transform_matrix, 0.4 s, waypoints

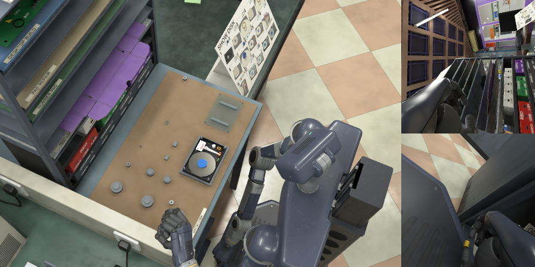R 204 123 251, 9 -1 -100, 16 99 0, 10, tips 18 29 107, 17 65 108, 6 43 74, -10 40 66, -21 39 60. L 367 335 1163, 95 -20 -24, 2 80 -60, 10, tips 17 -29 106, 18 -65 107, 6 -43 74, -10 -40 66, -21 -39 60. Base. Camera 129 654 2359, 18 -45 -88, -91 -42 3
right matrix: -0.984 0.156 0.085 0.204 0.155 0.988 -0.015 0.123 -0.086 -0.001 -0.996 0.251; gripper: 0.010; thumb: 0.018 0.029 0.107; index: 0.017 0.065 0.108; middle: 0.006 0.043 0.074; ring: -0.010 0.040 0.066; little: -0.021 0.039 0.060
left matrix: -0.313 0.016 0.950 0.367 -0.565 0.800 -0.200 0.335 -0.763 -0.599 -0.241 1.163; gripper: 0.010; thumb: 0.017 -0.029 0.106; index: 0.018 -0.065 0.107; middle: 0.006 -0.043 0.074; ring: -0.010 -0.040 0.066; little: -0.021 -0.039 0.060
base: 0.000 0.000 0.000

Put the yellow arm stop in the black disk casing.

right matrix: -0.984 0.156 0.085 0.204 0.156 0.988 -0.015 0.123 -0.086 -0.001 -0.996 0.251; gripper: 0.003; thumb: 0.018 0.034 0.107; index: 0.018 0.060 0.108; ring: -0.010 0.040 0.065; little: -0.021 0.039 0.059
left matrix: -0.312 0.016 0.950 0.367 -0.566 0.800 -0.200 0.335 -0.763 -0.599 -0.241 1.163; index: 0.017 -0.064 0.107; little: -0.021 -0.039 0.059
